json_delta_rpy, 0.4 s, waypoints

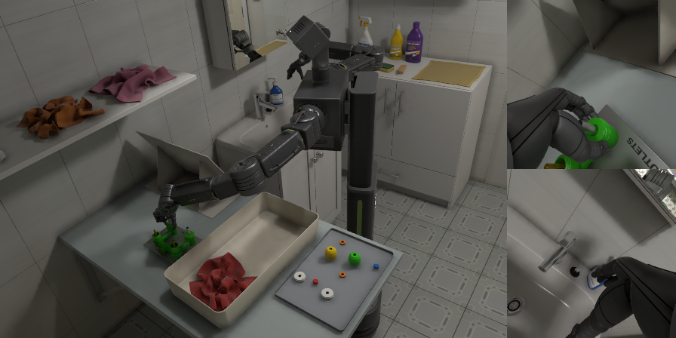R 273 -537 206, 0 0 -100, 90 -43 0, 81, tips 13 -10 103, 18 89 104, 3 90 105, -11 90 102, -24 88 86. L 539 458 52, -3 2 -100, -85 52 3, 30, tips 14 -18 104, 20 -60 105, 5 -61 105, -8 -33 50, -17 -33 45. Base. Camera -205 1449 1038, 30 -78 -55, -95 -29 -11

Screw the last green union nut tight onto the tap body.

{"right": {"position": {"x": -0.3, "y": 0.7, "z": 0.5}, "rotation": {"roll": -0.1, "pitch": 0.0, "yaw": 0.0}}, "left": {"position": {"x": 0.4, "y": -2.0, "z": 0.3}, "rotation": {"roll": -1.2, "pitch": -1.3, "yaw": -35.5}, "grip": 0.19, "thumb": {"thumb_x": -0.2, "thumb_y": -17.0, "thumb_z": -4.1}, "index": {"index_x": -1.3, "index_y": 10.9, "index_z": -2.2}, "middle": {"middle_x": -0.6, "middle_y": 9.6, "middle_z": -2.7}, "ring": {"ring_x": 0.0, "ring_y": -0.9, "ring_z": -2.6}, "little": {"little_x": -0.1, "little_y": -1.0, "little_z": -1.6}}, "base": {"forward": -0.1, "left": 0.1, "turn_left": 0.1}}
